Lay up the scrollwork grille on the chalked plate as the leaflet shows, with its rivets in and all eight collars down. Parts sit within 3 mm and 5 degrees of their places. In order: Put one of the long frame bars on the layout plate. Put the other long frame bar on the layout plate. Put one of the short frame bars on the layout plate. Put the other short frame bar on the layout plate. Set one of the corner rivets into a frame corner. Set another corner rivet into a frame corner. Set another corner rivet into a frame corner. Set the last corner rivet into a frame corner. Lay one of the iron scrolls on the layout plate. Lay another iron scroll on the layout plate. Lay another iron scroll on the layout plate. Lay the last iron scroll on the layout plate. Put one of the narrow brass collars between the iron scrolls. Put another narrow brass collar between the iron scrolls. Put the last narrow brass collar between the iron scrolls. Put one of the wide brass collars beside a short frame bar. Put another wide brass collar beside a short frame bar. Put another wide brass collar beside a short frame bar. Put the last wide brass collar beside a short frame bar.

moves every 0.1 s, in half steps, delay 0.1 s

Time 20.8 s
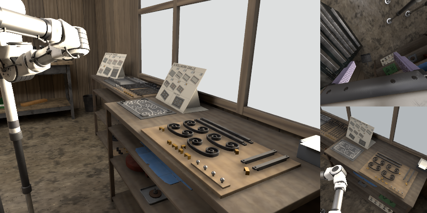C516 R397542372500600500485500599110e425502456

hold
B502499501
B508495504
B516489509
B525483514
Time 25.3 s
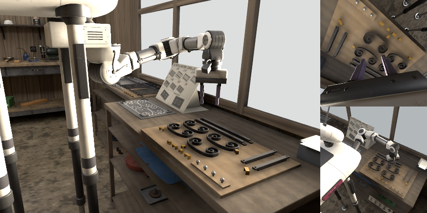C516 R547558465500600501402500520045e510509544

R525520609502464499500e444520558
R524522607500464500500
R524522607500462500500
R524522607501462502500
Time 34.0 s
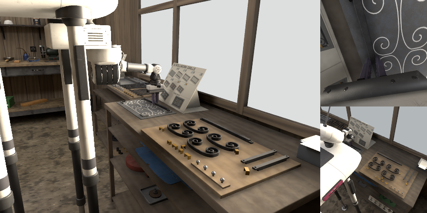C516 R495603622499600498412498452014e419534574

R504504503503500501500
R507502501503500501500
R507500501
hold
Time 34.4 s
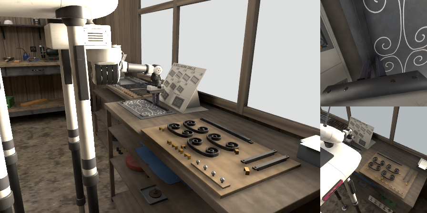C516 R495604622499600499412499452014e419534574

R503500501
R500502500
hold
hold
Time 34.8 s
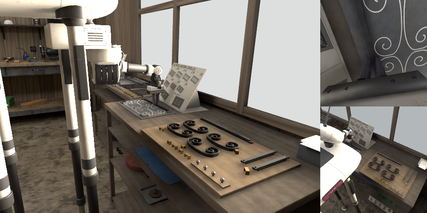C516 R495605622499600500412499452014e419534574

hold
R502502499500500500510
hold
hold
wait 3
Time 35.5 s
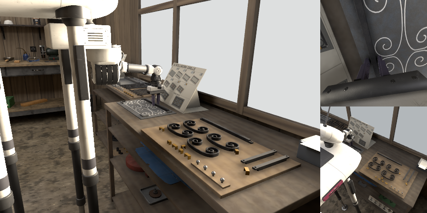C516 R496605622499600500412499452024e419534574

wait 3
R500490500500500500521
R500476500
R500454500
R501436497
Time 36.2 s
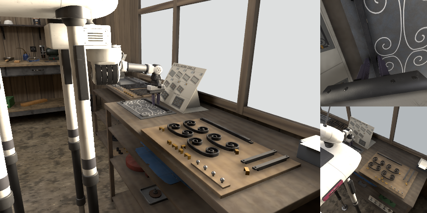C516 R496603622499600500412499452024e419533574

R511416487502500499500
R520410474
R538424451500500500500
R553448432
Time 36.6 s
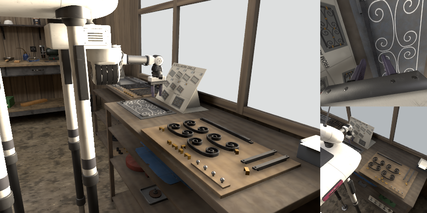C516 R498587619499600501412500452045e419525574

R563472418
R565490412
R567500412
R567500412
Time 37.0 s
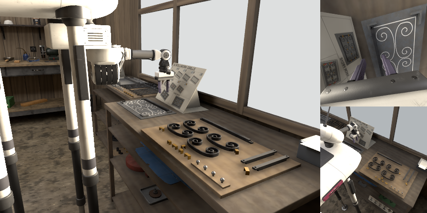C516 R510579603499600501412500452045e423520575

R567500412
R567500412
R565500412500502500500
R565500412
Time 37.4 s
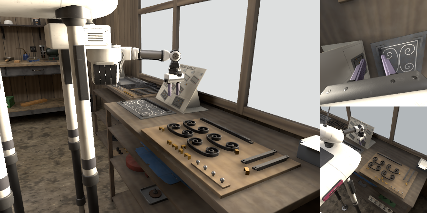C516 R524579585499600501412500452045e434519576

R567502412e564508503
R567502412e572504499
R567502412e574502496
R565500412e579498491
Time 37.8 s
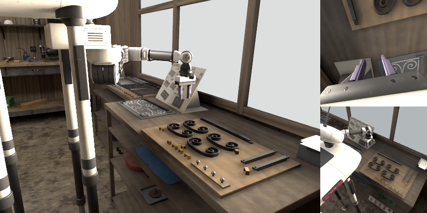C516 R538580566499600501412500453045e448519577

R567500412
R567500412499502498500
R567500412
R565500412
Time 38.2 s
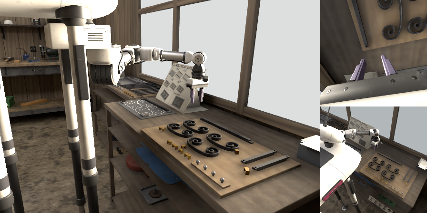C516 R552580547499600502412500453045e465518574

R562500419
R556500426
R547500438
R536500452
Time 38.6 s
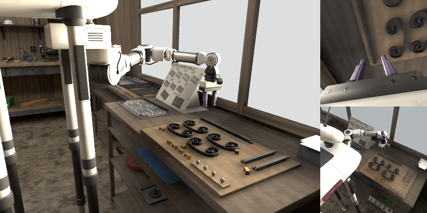C516 R565580530499600501412500453045e482518568

R521502471
R511506486
hold
hold
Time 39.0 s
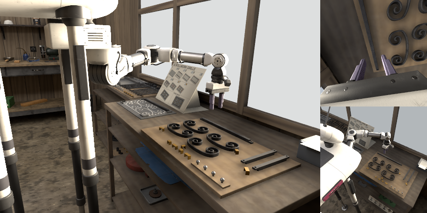C516 R570580523500600501412500453045e489518564

hold
R500500500
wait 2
R511522483500502500479
R521542467
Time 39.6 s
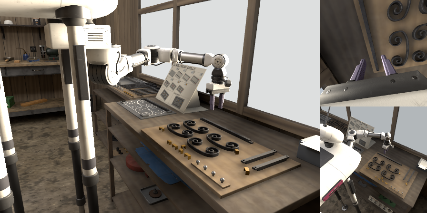C516 R570581523500600501412501453045e489519564

R525556458
R524556459
R520554460
R518548466500500500500
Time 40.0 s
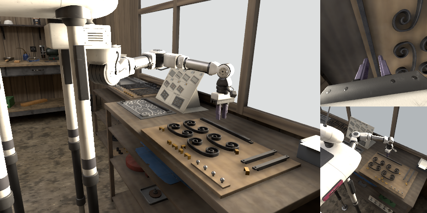C516 R575592514500600501411500454024e496524560

R511542478
R506534490
R501526497
R502518499
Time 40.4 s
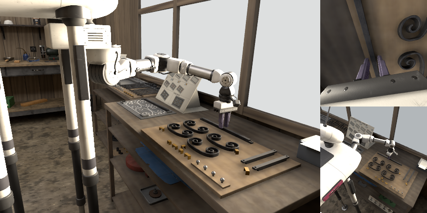C516 R578601510499600501411500454024e501528557

R500512500
R500508500
hold
R500502500
